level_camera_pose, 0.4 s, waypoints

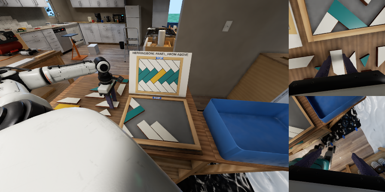R 320 186 -83, 0 100 0, 70 0 -72, 128. L -199 455 434, -1 100 0, -11 0 -99, 47. Base. Head 46 42. Camera 494, 0 67 74, 100 0 0
R580546229500600500570500428128 L450614359499600500489500401047 B500500500 E500500

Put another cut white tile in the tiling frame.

L463603358500600500478500402037
